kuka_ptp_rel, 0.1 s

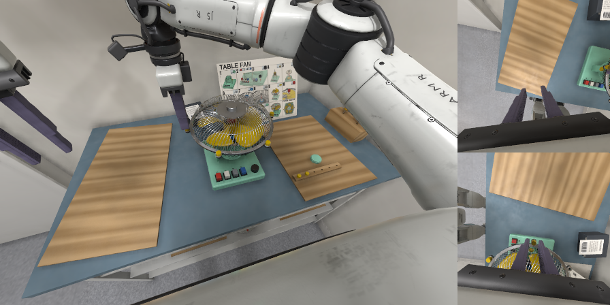R joints 104 1 -93 58 -77 95 -33, 532 11 244, 0 0 -100, 100 0 0, 23. L joints 125 52 -102 103 114 -101 -109, 421 260 314, 0 0 -100, 35 -94 0, 39. Torso joints 389. Base. Head -15 50. Camera 145 -21 534, 62 -17 -76, -27 -96 0

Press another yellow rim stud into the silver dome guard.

R: PTP_REL {A1 1.82, A2 2.63, A3 1.29, A4 2.15, A5 1.24, A6 1.73, A7 0.38}
R: GRIP(26.4)
L: PTP_REL {A1 0.01, A2 -0.12, A3 0.01, A4 -0.02, A5 0.03, A6 -0.01, A7 0.08}
